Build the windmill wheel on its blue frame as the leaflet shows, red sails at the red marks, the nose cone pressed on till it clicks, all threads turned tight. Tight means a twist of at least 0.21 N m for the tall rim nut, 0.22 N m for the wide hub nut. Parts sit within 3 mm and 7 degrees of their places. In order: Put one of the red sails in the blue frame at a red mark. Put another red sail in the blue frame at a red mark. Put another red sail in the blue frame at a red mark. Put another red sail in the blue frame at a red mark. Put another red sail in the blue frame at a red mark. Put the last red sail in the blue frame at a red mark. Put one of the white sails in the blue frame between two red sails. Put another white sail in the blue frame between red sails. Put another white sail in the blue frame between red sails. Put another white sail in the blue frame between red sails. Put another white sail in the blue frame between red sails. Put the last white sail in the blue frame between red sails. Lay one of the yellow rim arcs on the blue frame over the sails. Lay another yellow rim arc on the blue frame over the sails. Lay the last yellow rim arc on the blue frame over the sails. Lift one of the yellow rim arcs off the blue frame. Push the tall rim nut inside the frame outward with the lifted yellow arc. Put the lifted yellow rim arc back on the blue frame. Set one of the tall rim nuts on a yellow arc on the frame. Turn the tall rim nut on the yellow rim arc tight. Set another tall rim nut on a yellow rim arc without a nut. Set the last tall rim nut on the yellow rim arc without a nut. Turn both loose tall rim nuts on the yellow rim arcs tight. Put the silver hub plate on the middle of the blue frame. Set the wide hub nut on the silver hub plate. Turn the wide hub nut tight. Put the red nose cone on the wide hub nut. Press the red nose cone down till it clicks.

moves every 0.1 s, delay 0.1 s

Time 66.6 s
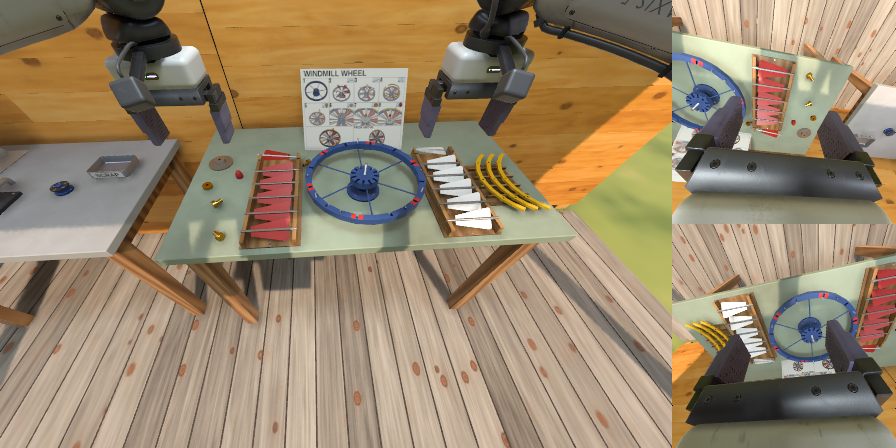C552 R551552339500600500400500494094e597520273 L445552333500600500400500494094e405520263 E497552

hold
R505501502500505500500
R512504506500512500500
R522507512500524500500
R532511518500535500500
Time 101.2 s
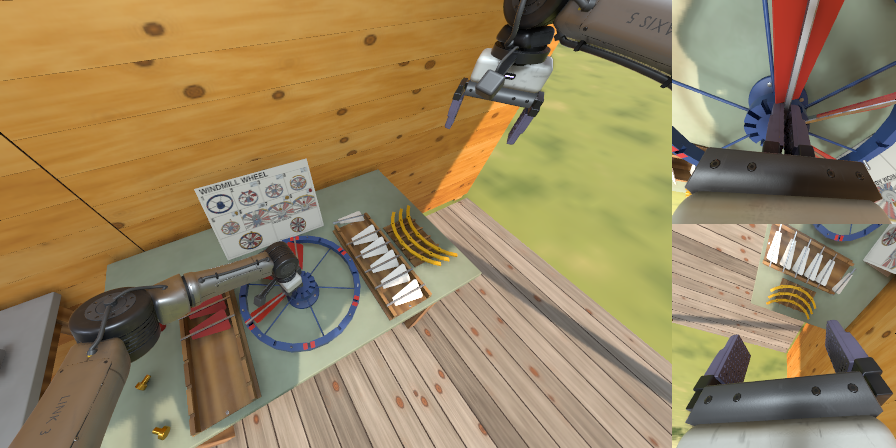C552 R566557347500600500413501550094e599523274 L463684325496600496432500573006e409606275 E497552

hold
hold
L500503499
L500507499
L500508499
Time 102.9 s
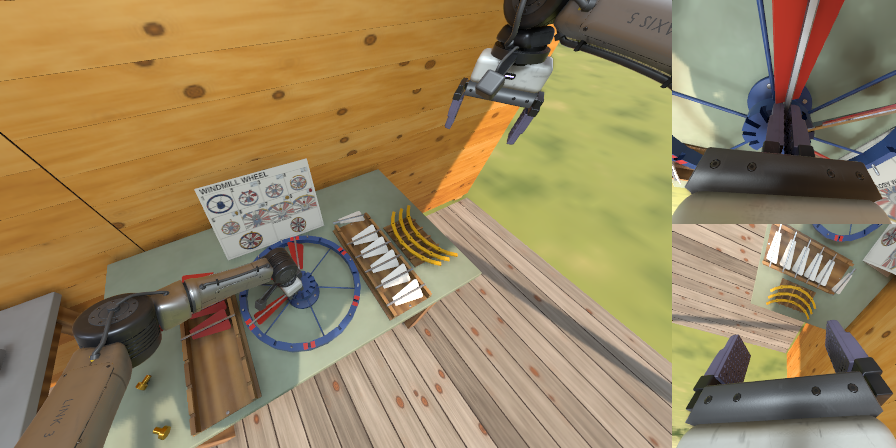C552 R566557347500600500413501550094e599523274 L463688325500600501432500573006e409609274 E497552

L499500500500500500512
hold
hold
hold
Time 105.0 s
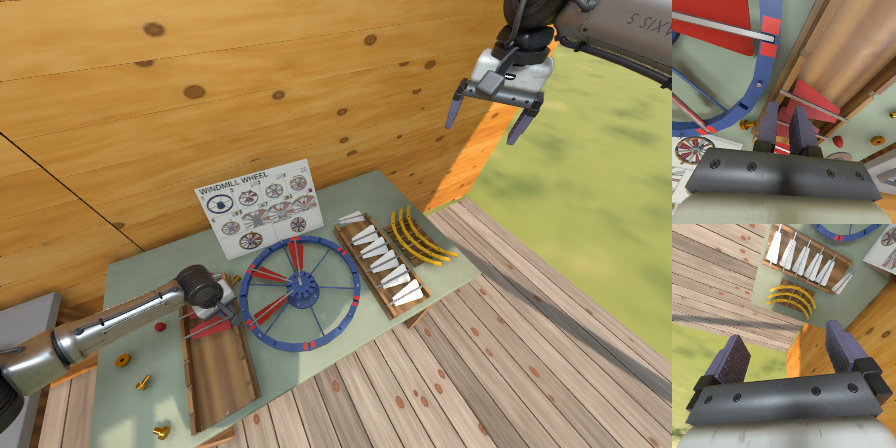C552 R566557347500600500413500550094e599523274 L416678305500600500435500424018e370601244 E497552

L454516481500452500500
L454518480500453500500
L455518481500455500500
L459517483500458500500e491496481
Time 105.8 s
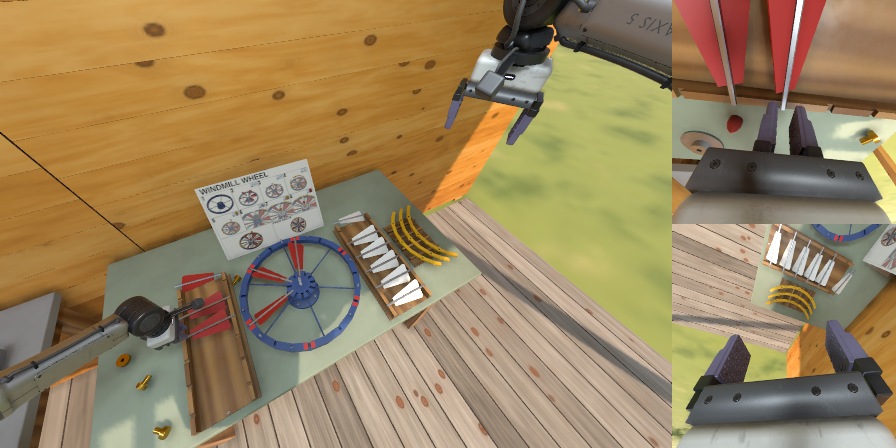C552 R566557347500600500413500550094e599523274 L383690291500600500544500410018e361600226 E497552

hold
hold
L500505500500501501500
L500511500
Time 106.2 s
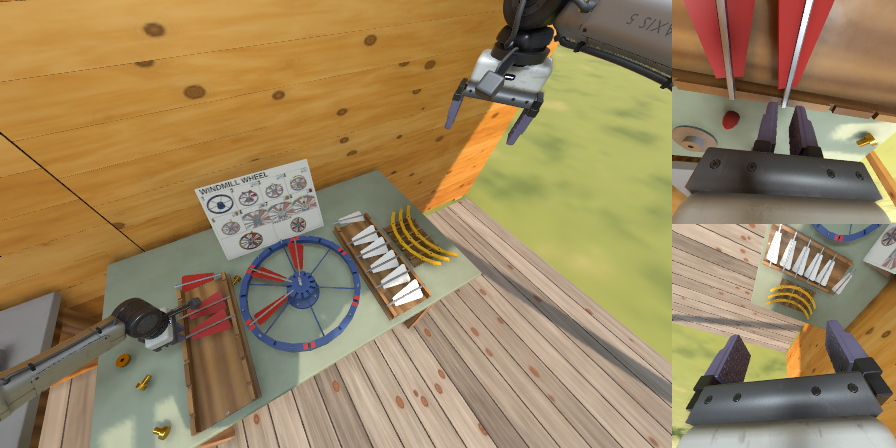C552 R566557347500600500413501550094e599523274 L382691290500600500547500412018e360600225 E497552

L501516500
L501516500500501500500
L501513500
L500508500
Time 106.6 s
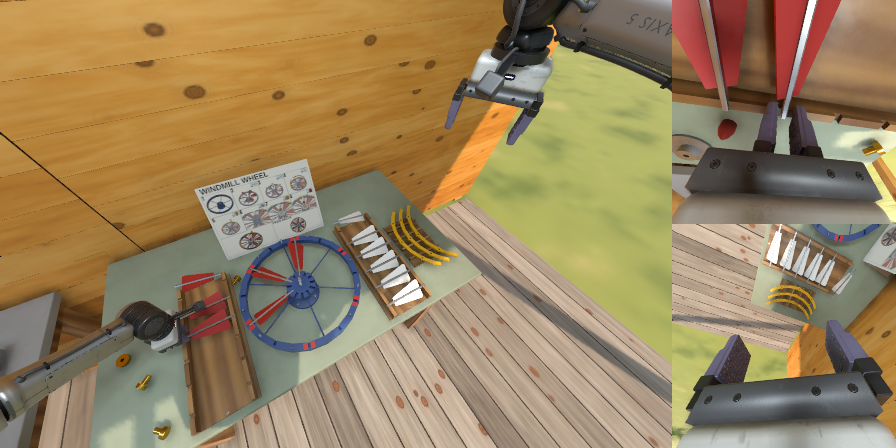C552 R566557347500600500413501550094e599523274 L382697290500600500546500411018e362603226 E497552

L499503500
hold
hold
L500501500500500500482
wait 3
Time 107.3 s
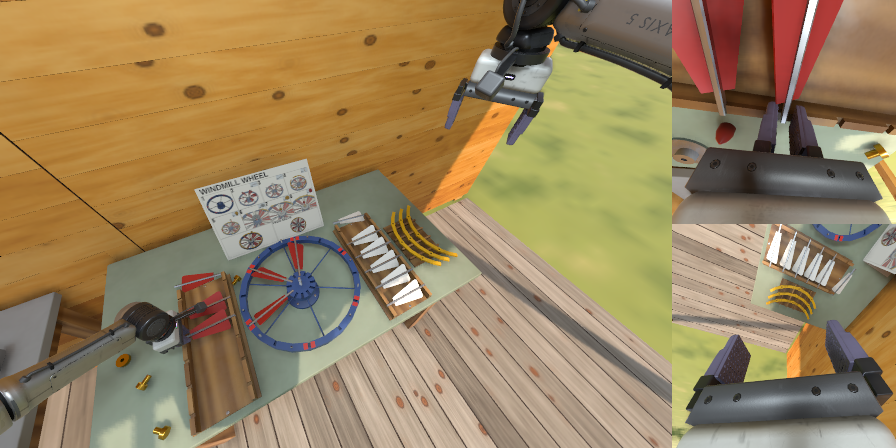C552 R566557347500600500413501550094e599523274 L383698290500600500546500411018e363604227 E497552

hold
hold
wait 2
L500497500
L500491500
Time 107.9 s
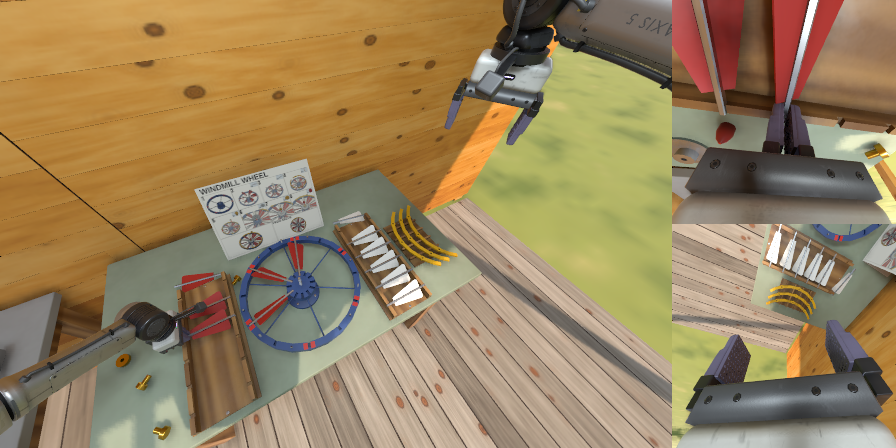C552 R566557347500600500413501550094e599523274 L382698290500600500546500411006e363604227 E497552

L501486501
L502485501500501500500
L507480502500504500500
L515469505500508500500
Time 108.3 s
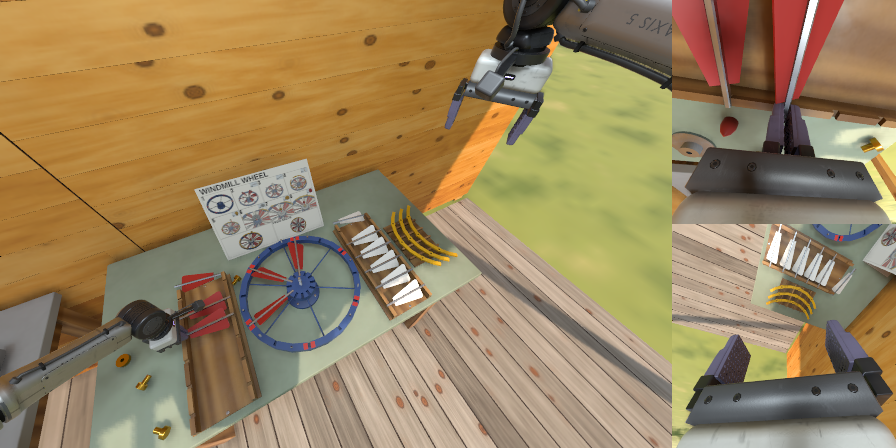C552 R566557347500600500413501550094e599523274 L383693290499600500545500411006e361601226 E497552

L526462509500515499500
L537463513500521499500
L549474516499528499500e509498524
L558487519499532499500
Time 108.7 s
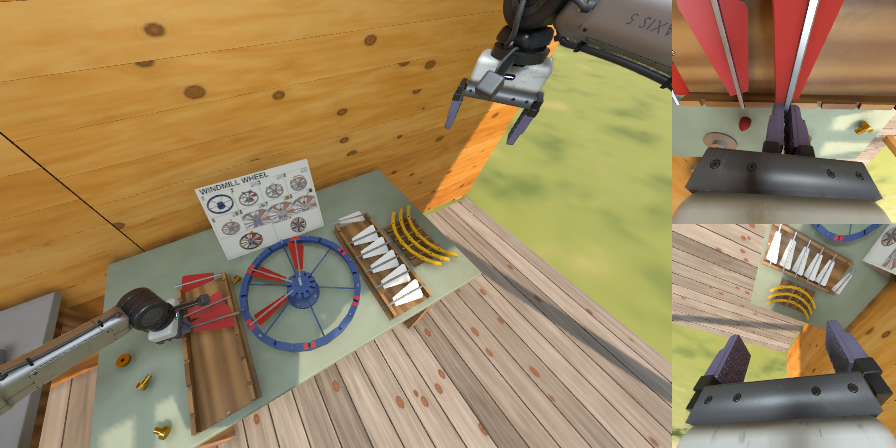C552 R566557347500600500413500550094e599523274 L392680294500600500527500404006e361598227 E497552

L562496521500535499500
L564499521500536498500
L564500521500537498500e532512542
L564500522499537498500e536510543
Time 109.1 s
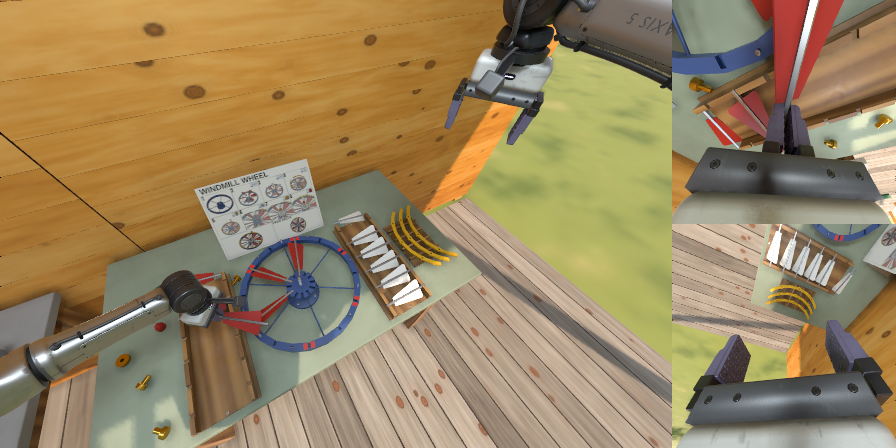C552 R566557347500600500413501550094e599523274 L417676302501600499479500402006e369602241 E497552

L565500522499537499500e540509543
L565501521499537499500e543509541
L564502520500536499500e546506539
L562502520500535499500
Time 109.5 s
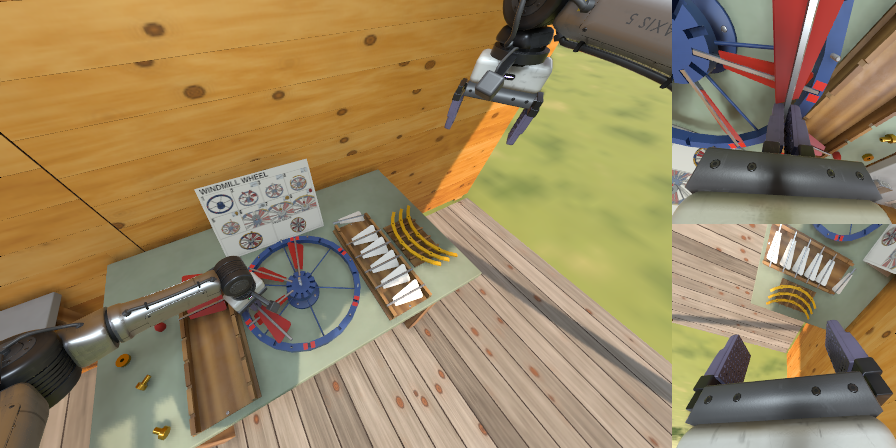C552 R566557347501600500413501550094e599523274 L446677312502600497428499431006e390606263 E497552

L557507519499533499500
L550514516499529499500
L538518512499522499500
L525516508500515500500
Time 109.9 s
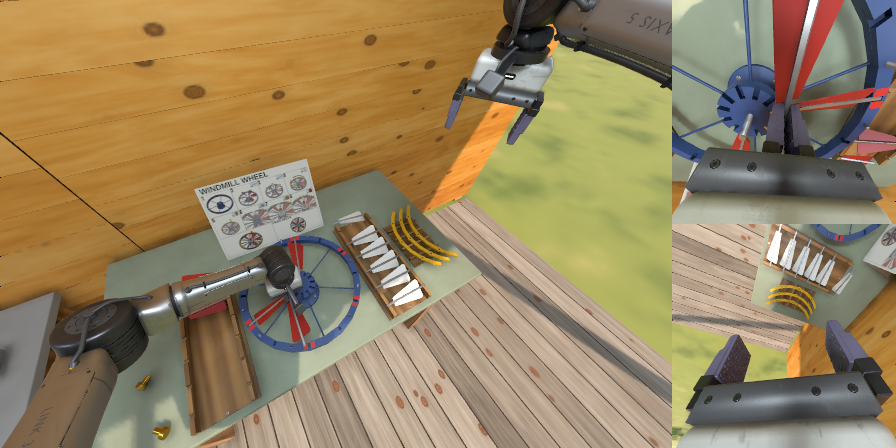C552 R566557347501600500413501550094e599523274 L466680319501600495407499464006e405609272 E497552

L513510504500508500500
hold
hold
hold
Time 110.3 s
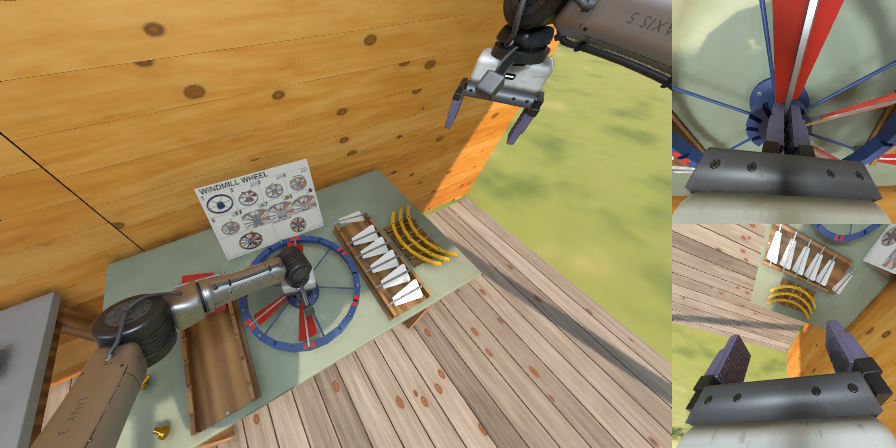C552 R566557347500600500413501550094e599523274 L474684321500600495402499478006e413611274 E497552

L500500501500500500500
hold
hold
L499503501
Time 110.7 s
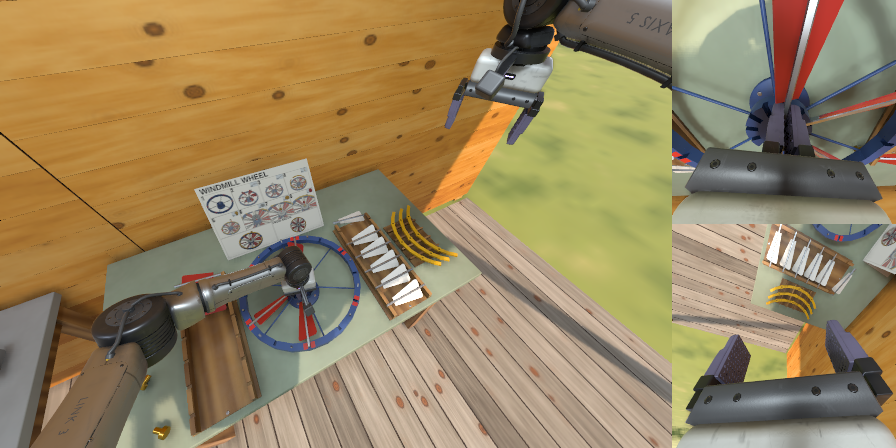C552 R566557347500600500413501550094e599523274 L474684321500600495402499478006e413611274 E497552

L499506502
L499508501500500499500
L500507500
L499505501
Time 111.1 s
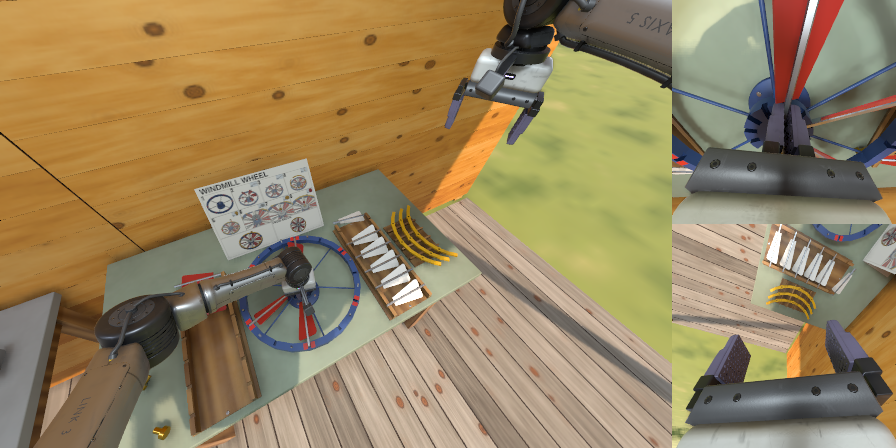C552 R566557347500600500413501550094e599523274 L473687321501600495402500478006e414613274 E497552

L499503502
L500502502502500501500
L500501501503500501500
L500500500503500501500
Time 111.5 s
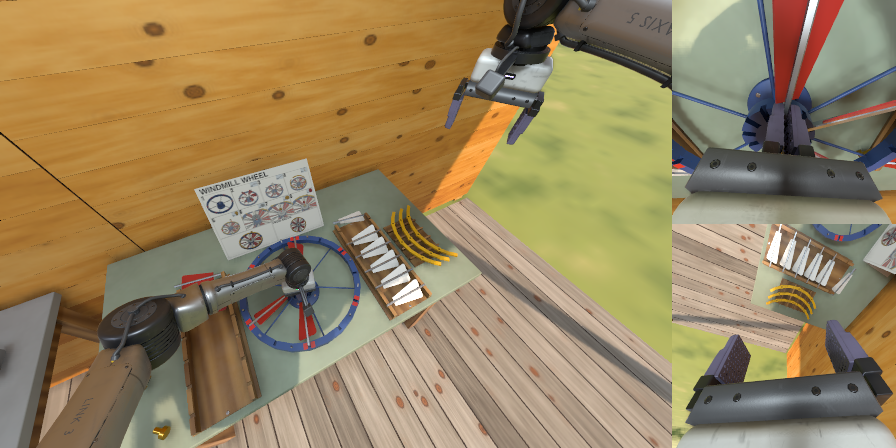C552 R566557347500600500413501550094e599523274 L473688322500600497402500478006e414613274 E497552

L500500500503500500500
L500500500502500500500
hold
hold
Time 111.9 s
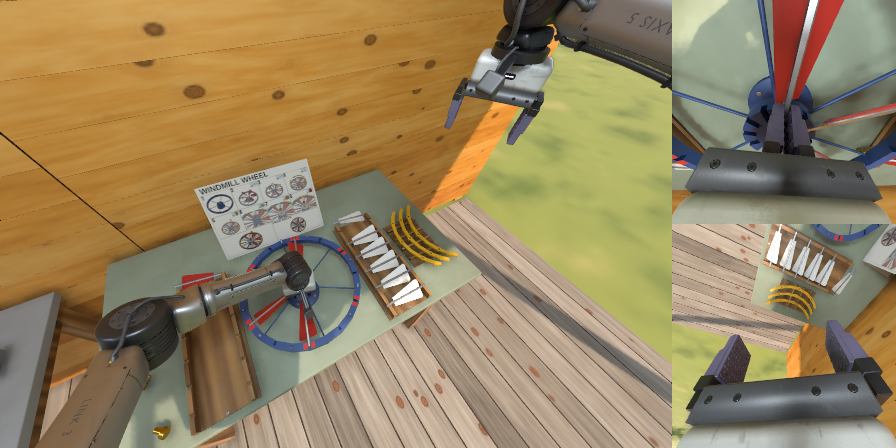C552 R566557347500600500413501550094e599523274 L473688322500600500402500478006e414613273 E497552

L500500500500500500512
hold
hold
hold
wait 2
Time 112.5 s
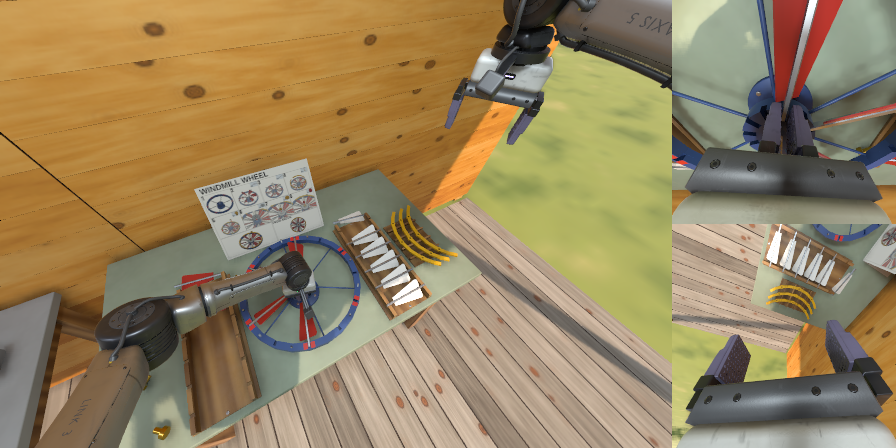C552 R566557347500600500413501550094e599523274 L473688322500600500402500478018e414613273 E497552

L500499500
L499495500
L496490500500498500500e494492502
L486486498500492500500
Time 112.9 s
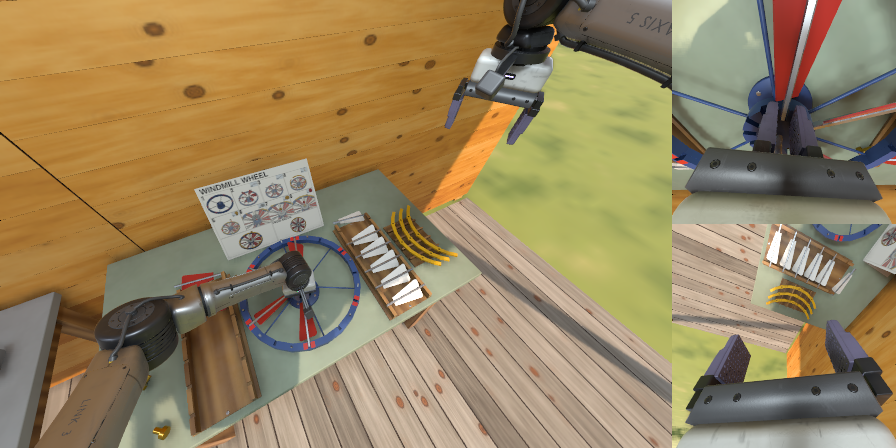C552 R566557347500600500413501550094e599523274 L473687322500600500402500479018e413613273 E497552

L473484496500485500500
L455488493500477500500
L442494491500470500500
L434499490499465500500e454494473
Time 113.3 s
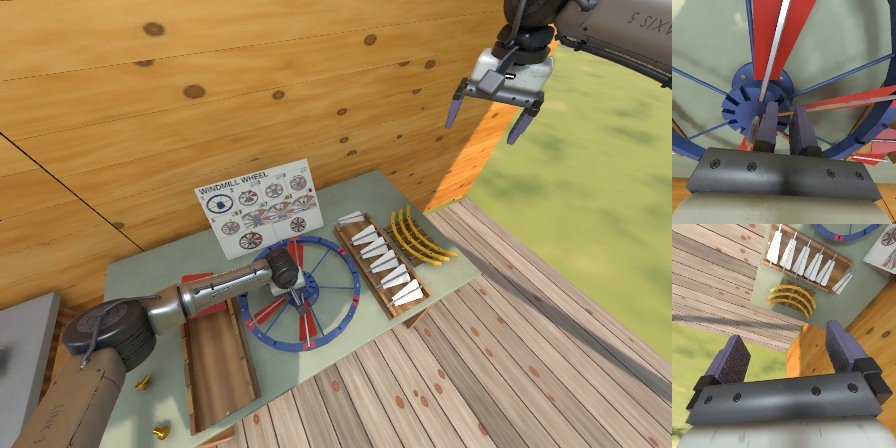C552 R566557347500600500413501550094e599523274 L463682320500600501408500460018e403609270 E497552

L433500490499464500500e456492471
L433500490500464500500e459492469
L433500489500465500500
L433500489500465500500
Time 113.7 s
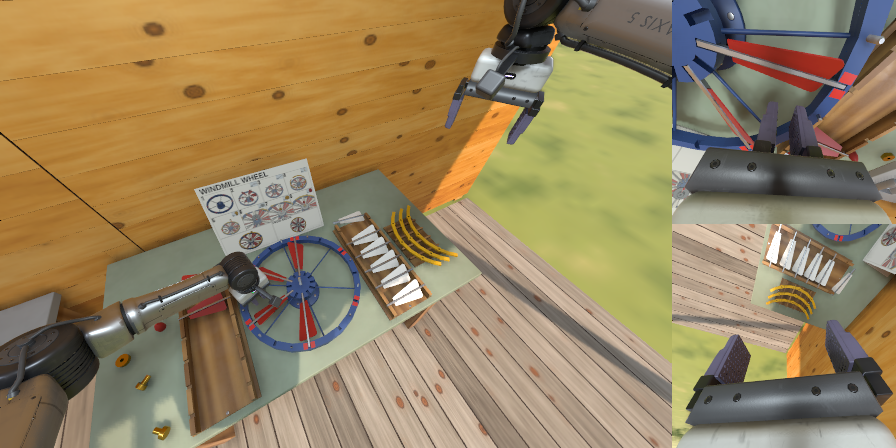C552 R566557347500600500413500550094e599523274 L432681315500600500444500417018e381606255 E497552

L433500490500464500500
L433500490500464500500
L433501490500465500500e477489474
L435503490500466500500
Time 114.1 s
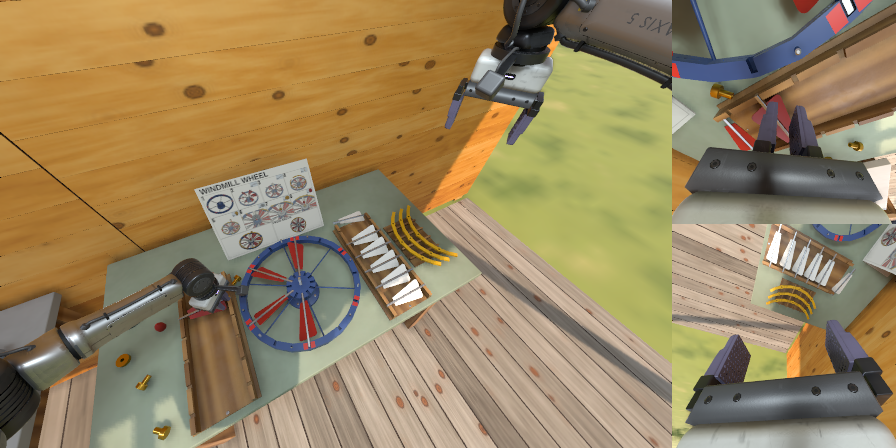C552 R566557347500600500413500550094e599523274 L409681312500600500485500401018e372604245 E497552

L439506491500467500500
L447515491499471500500
L456520493500477501500
L470520495500484501500
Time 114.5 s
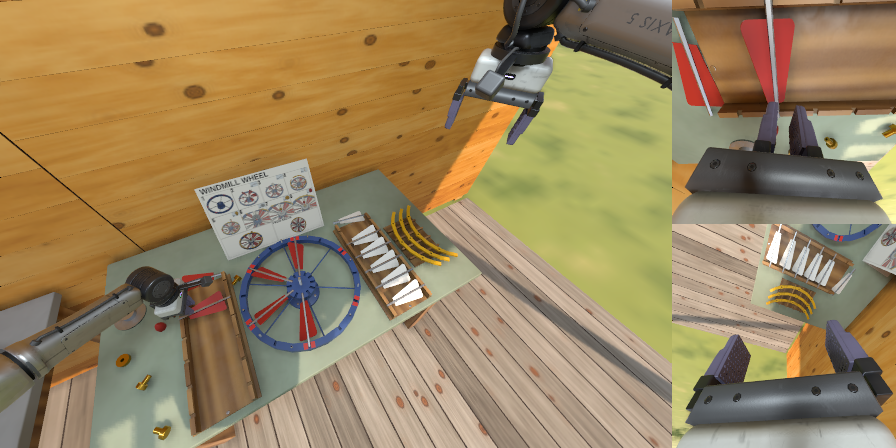C552 R566557347500600500413500550094e599523274 L383684308500600500531500405018e366602236 E497552

L481515497500490500500
L492508499500495500500
hold
L500500500
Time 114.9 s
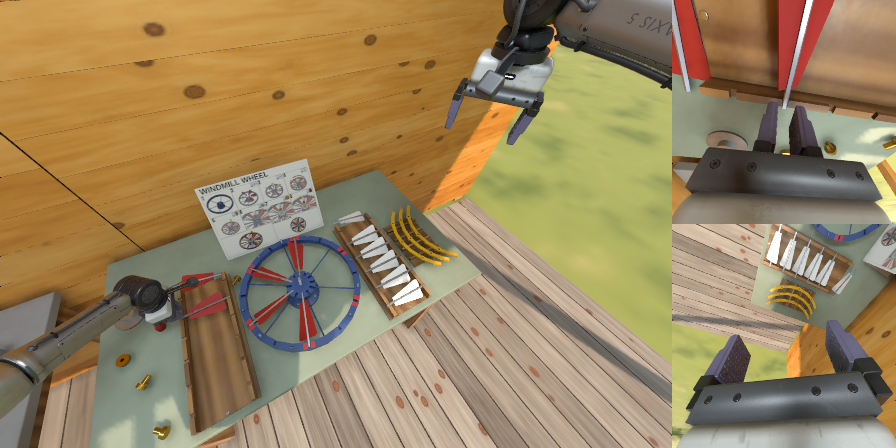C552 R566557347500600500413501550094e599523274 L374691306500600500547500412018e367605235 E497552

hold
hold
L500505500
L500511499500501500500
L500515498
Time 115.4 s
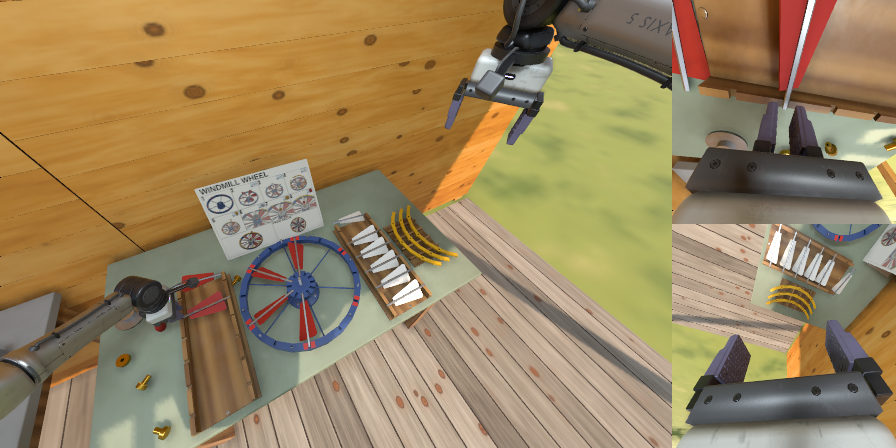C552 R566557347500600500413501550094e599523274 L374692306500600500547500412018e367605235 E497552

L500515499
L500513500
L500509500
L500504500
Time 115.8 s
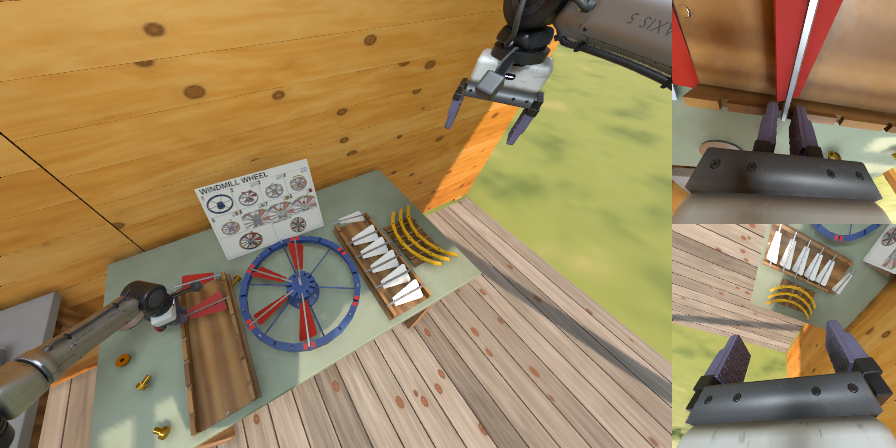C552 R566557347500600500413501550094e599523274 L374698306500600500546500411018e369608236 E497552

hold
hold
L500501500500500500482
hold
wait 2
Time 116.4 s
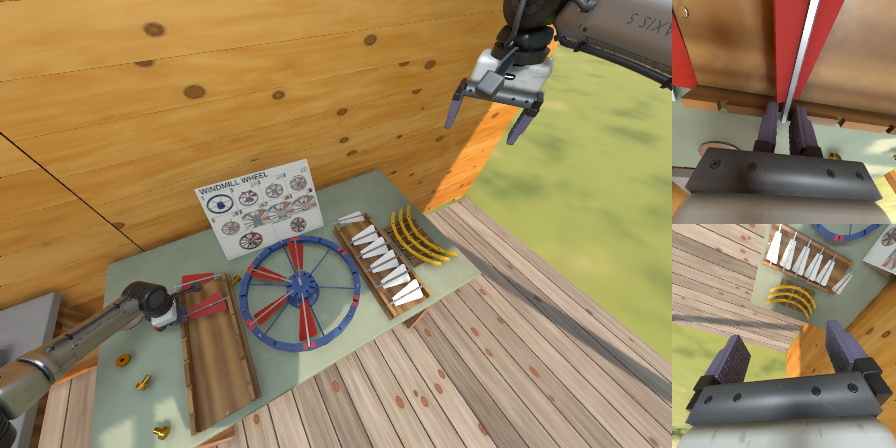C552 R566557347500600500413501550094e599523274 L374698306500600500546500411012e369609236 E497552

hold
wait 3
L501497500
L501491500
L501486501
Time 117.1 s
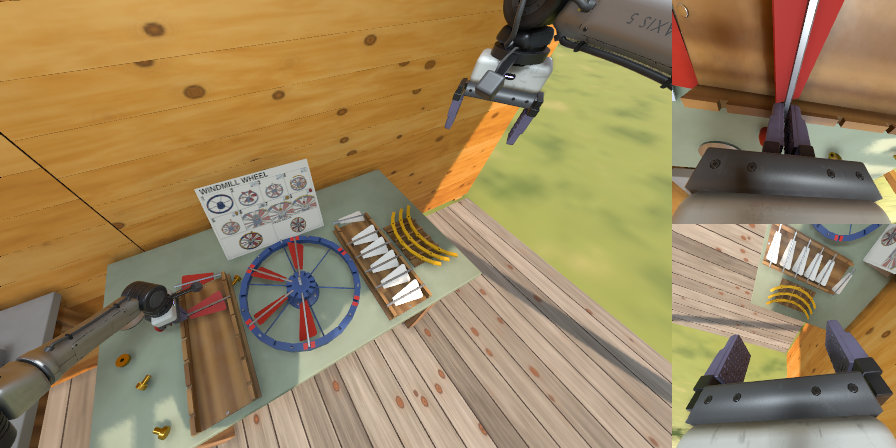C552 R566557347500600500413501550094e599523274 L374698306500600500546500411006e369608236 E497552

L502485501500501500500e495490499
L511482502500503500500e495488500
L524474505500505499500
L538466508501508499500
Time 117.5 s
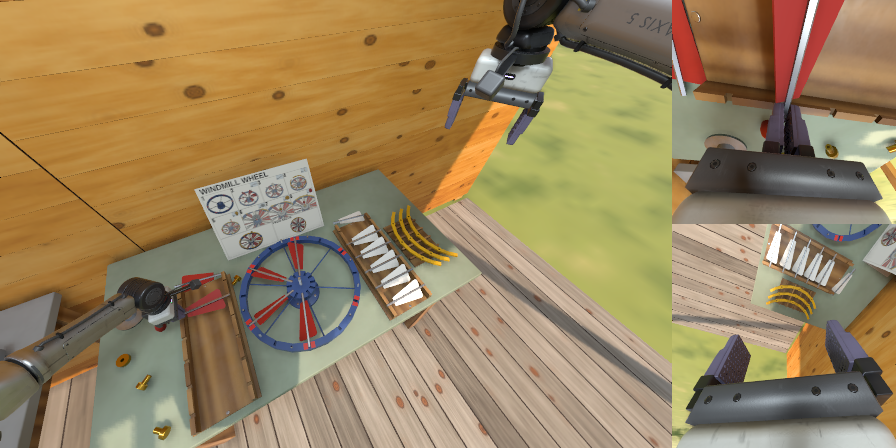C552 R566557347500600500413501550094e599523274 L376692306500600500545500410006e367605236 E497552

L547460510500510499500
L553459511500511499500
L555458513500511499500
L556460512500511499500e510491522
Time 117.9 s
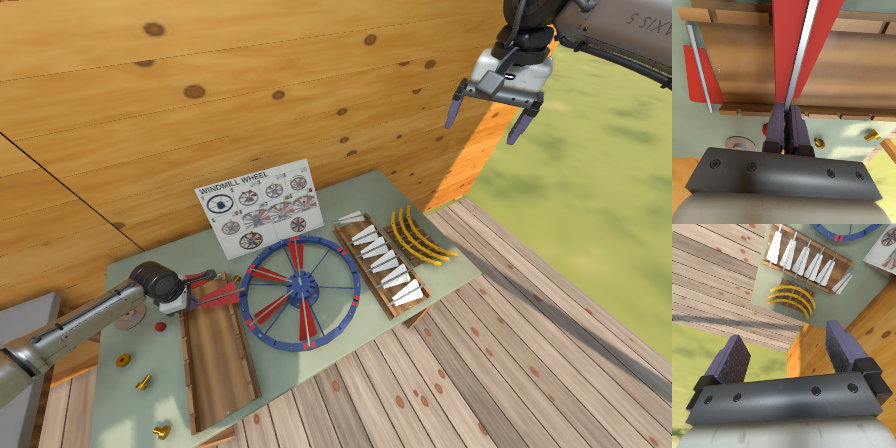C552 R566557347500600500413501550094e599523274 L396674310501600501531500405006e367600240 E497552

L557462512500512499500e513492525
L559470512500513499500e518495529
L562480513500513498500
L565490514500513498500
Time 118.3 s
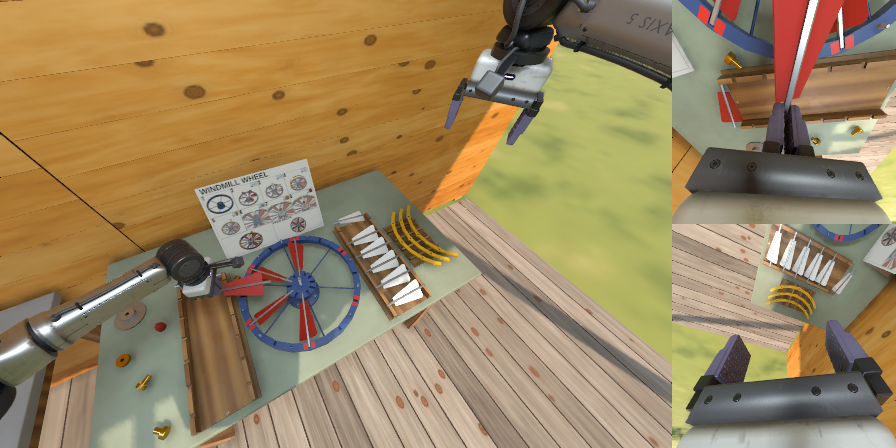C552 R566557347500600500413501550094e599523274 L420660315502600501514500401006e374598251 E497552

L567497514500514499500
L569499514500515499500
L569500514500515499500e545505536
L566503514500514499500
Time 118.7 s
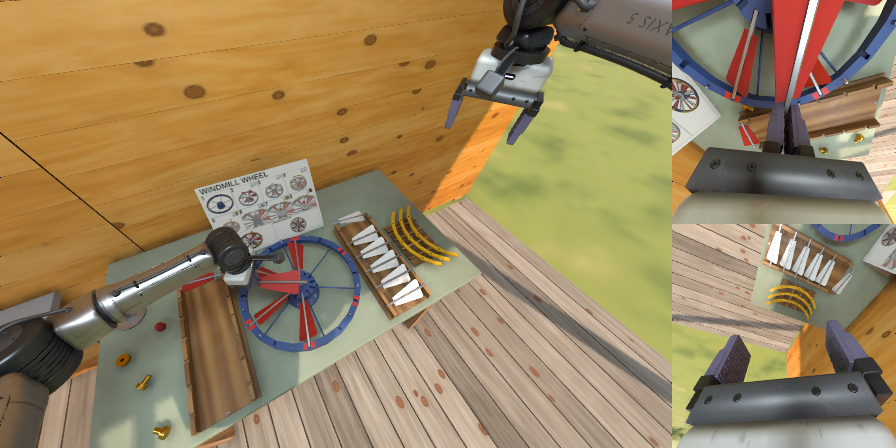C552 R566557347501600500413501550094e599523274 L448659321503600500494500400006e391601266 E497552

L561508513500512499500
L551519510500510498500
L539532507500508499500
L528542505500506499500
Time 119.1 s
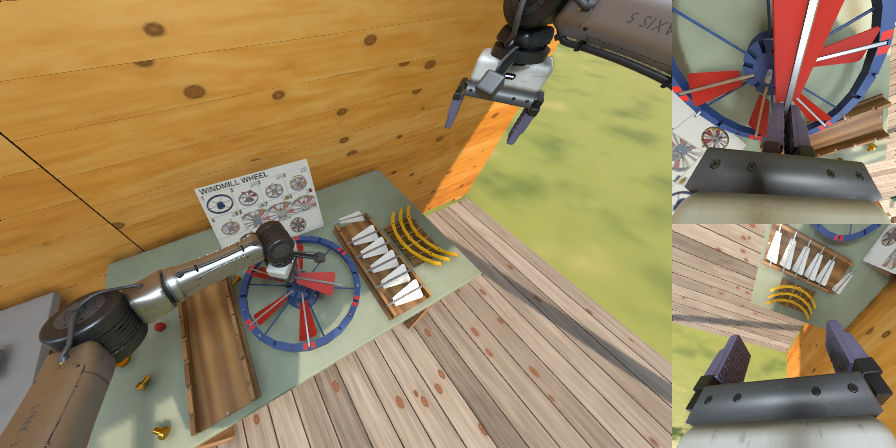C552 R566557347501600500413501550094e599523274 L469662326504600499479500402006e405604274 E497552

L523546504501505499500e530520503
L517541503501504499500
L511530502
L506518502500501500500
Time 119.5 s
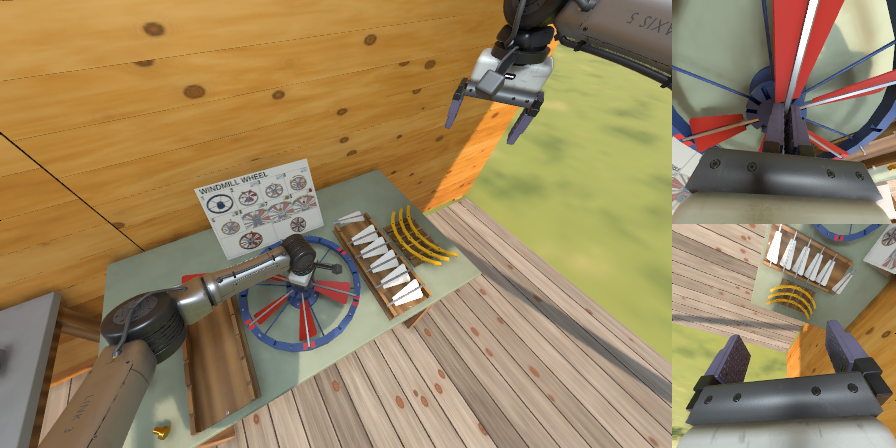C552 R566557347501600500413501550094e599523274 L480681328505600499471500404006e420614276 E497552

L502507501500501500500
hold
L499500500
hold
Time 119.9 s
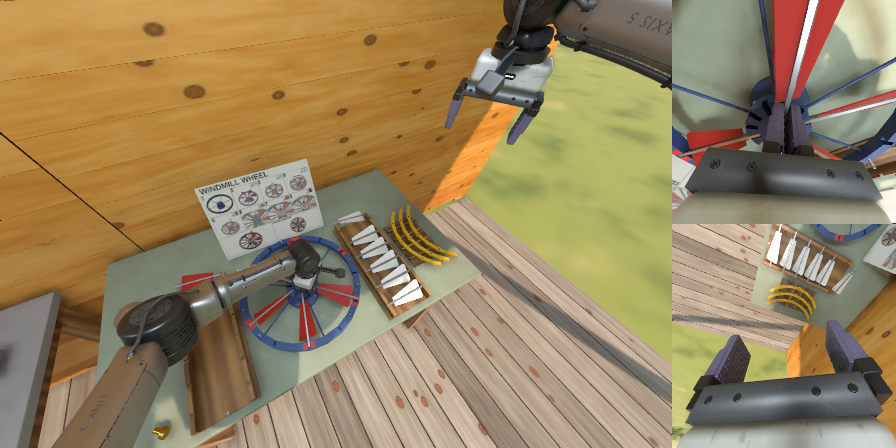C552 R566557347500600500413501550094e599523274 L481684328505600499470500405006e421615275 E497552

L500503500
L499507501500499500500
L498509501
L499508500
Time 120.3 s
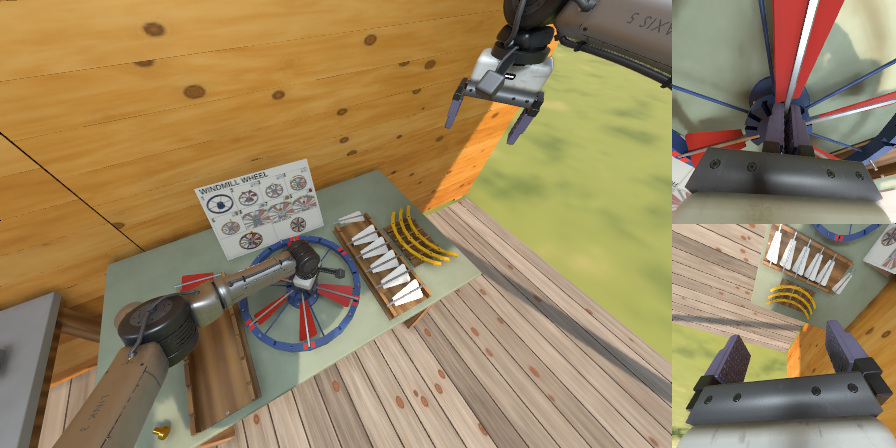C552 R566557347500600500413501550094e599523274 L481686329505600499470500404006e422616275 E497552

L499506500
L498504501
L498503501
L499501501500500502500
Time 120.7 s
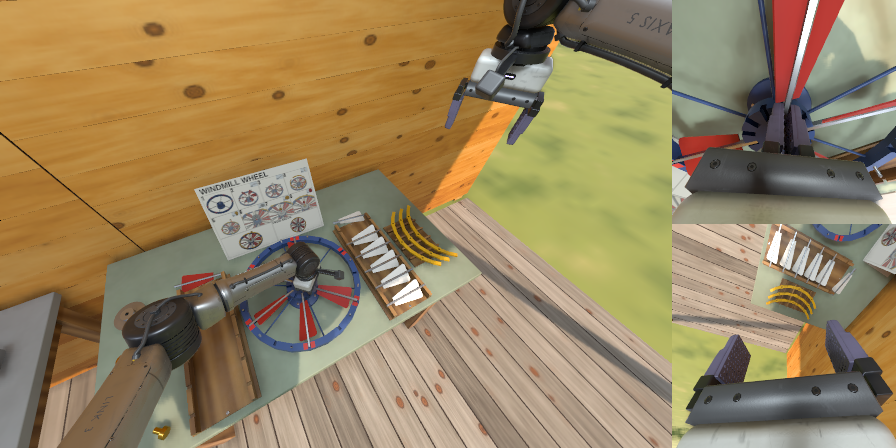C552 R566557347500600500413501550094e599523274 L480688329505600499470500404006e422616275 E497552

L499501500501500503500
L499501500501500504500
L499501500
L499501500
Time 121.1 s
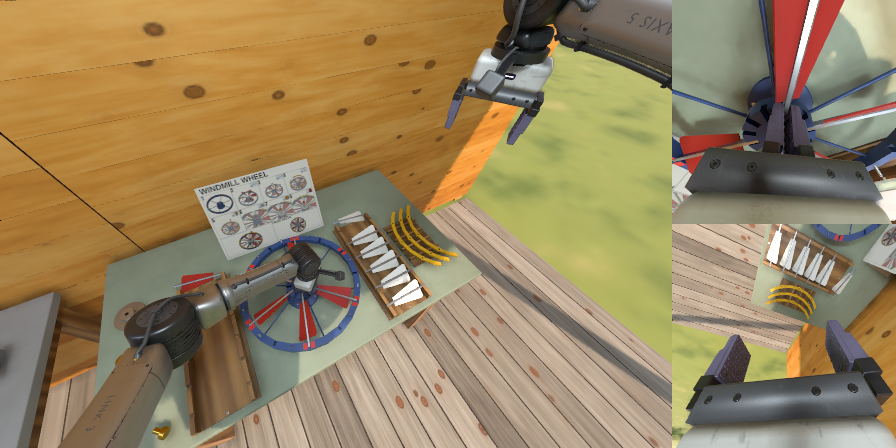C552 R566557347500600500413501550094e599523274 L480688329500600500470500404006e424616275 E497552

hold
hold
L499501500500500500512
hold
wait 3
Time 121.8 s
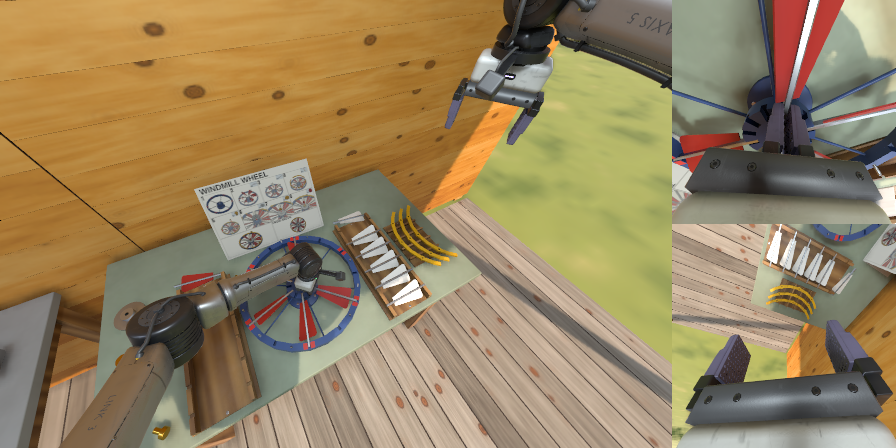C552 R566557347500600500413501550094e599523274 L480688329500600500471500404013e423616275 E497552

hold
R503504499 L500498501
R508511496500501500500 L500494501
R516524491500502500500 L498482501
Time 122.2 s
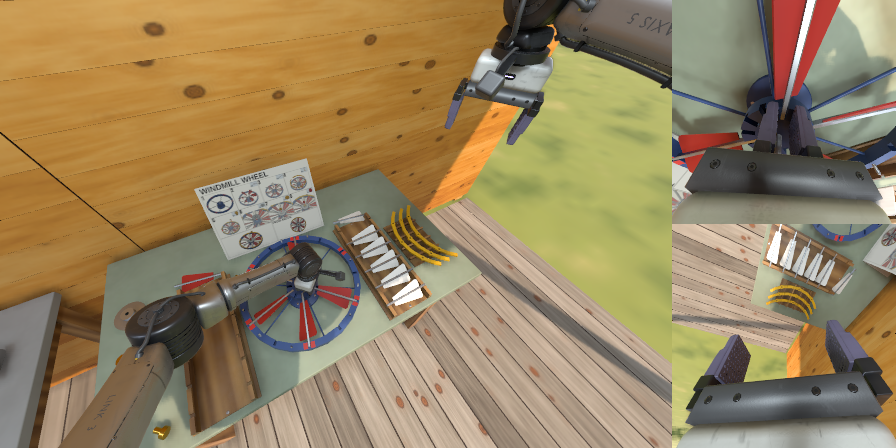C552 R566558347500600500413501550094e600523274 L480688329500600500471500404018e423616275 E497552

R526537486500503500500 L494467500500499499500e483483504
R532548482500504500500e543523485 L486457501499498497500e473478502
R535553480500504501500e545529483 L477455502498497494500e467479498
R536555479500504501500 L465464503497496491500e460484491
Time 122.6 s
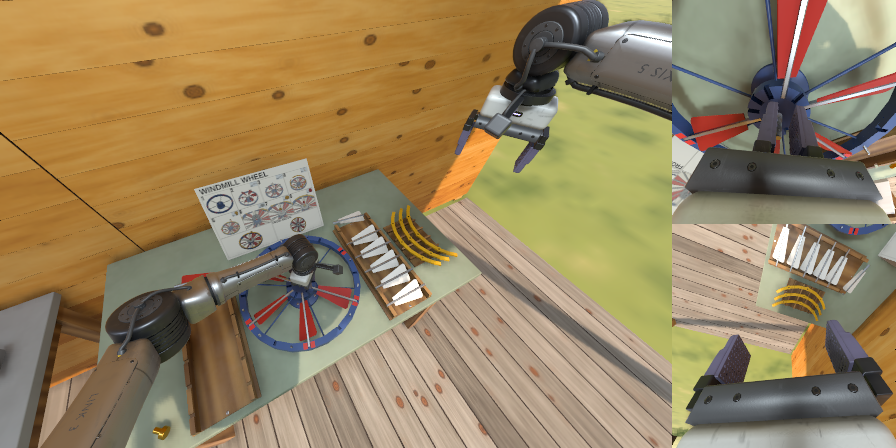C552 R576571342501600500415501553094e612529269 L477676329502600500472500404018e417610276 E497552

R536554479500505500500e538531481 L453478503497495488500
R535552480500505500500e535535482 L444491504496494486500
R534550481500504500500 L439497504496493484500
R532546482500504500500 L441502504497493485500
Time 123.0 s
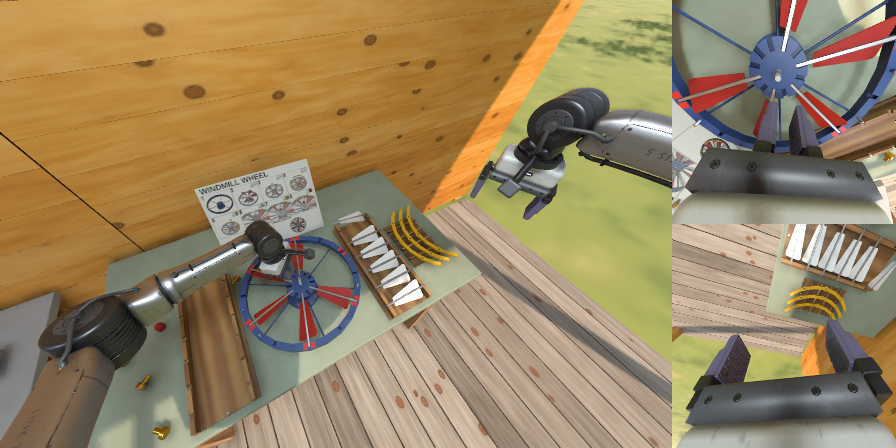C552 R592596333500600500420500559094e632545260 L457666330520598495480500402018e396606267 E497552

R529543484500504500500 L446505505498493486500
R524536487e517525486 L457508504498495489500
R518525491500502500500e512520490 L471509503499497492500
R511514494 L485507501499498496500
